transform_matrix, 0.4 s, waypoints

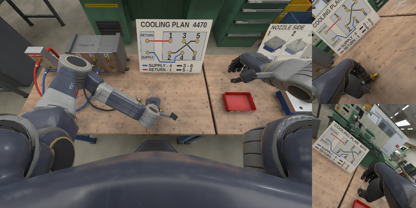R 380 -300 1152, 21 0 -98, 98 0 21, 26, tips 15 26 124, 21 67 125, 4 68 126, -12 68 122, -28 70 110. L 340 -3 882, 0 0 -100, -99 13 0, 26, tips 15 -26 124, 21 -67 125, 4 -67 125, -13 -68 121, -27 -70 109. Base. Head 0 66. Camera 92 -2 1521, 41 0 -91, 0 -100 0
right matrix: 0.003 0.978 0.208 0.380 1.000 -0.003 0.001 -0.300 0.001 0.208 -0.978 1.152; gripper: 0.026; thumb: 0.015 0.026 0.124; index: 0.021 0.067 0.125; middle: 0.004 0.068 0.126; ring: -0.012 0.068 0.122; little: -0.028 0.070 0.110
left matrix: -0.134 -0.991 -0.002 0.340 -0.991 0.134 0.005 -0.003 -0.004 0.003 -1.000 0.882; gripper: 0.026; thumb: 0.015 -0.026 0.124; index: 0.021 -0.067 0.125; middle: 0.004 -0.067 0.125; ring: -0.013 -0.068 0.121; little: -0.027 -0.070 0.109
base: 0.000 0.000 0.000
head: 0.000 1.150

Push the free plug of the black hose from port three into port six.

right matrix: 0.003 0.978 0.208 0.380 1.000 -0.003 0.001 -0.299 0.002 0.208 -0.978 1.152; middle: 0.004 0.068 0.125; ring: -0.012 0.067 0.122; little: -0.028 0.069 0.110
left matrix: -0.135 -0.991 -0.001 0.340 -0.991 0.135 0.004 -0.002 -0.004 0.002 -1.000 0.873; ring: -0.012 -0.068 0.121
head: 0.001 1.149
